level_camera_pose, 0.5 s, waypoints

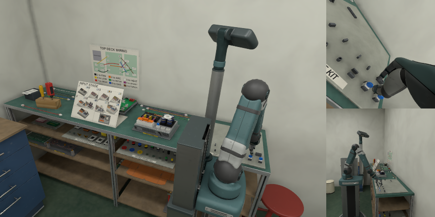R 578 795 1016, 25 97 -2, 39 -8 92, 7, tips 15 31 124, 15 63 126, 6 43 74. Base. Camera 867, 2 45 89, 100 -4 0
R645699504525597498539492592007t500500500i500500500m500500500 B500500500

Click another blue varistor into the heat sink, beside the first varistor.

R644706504527596498537492593007
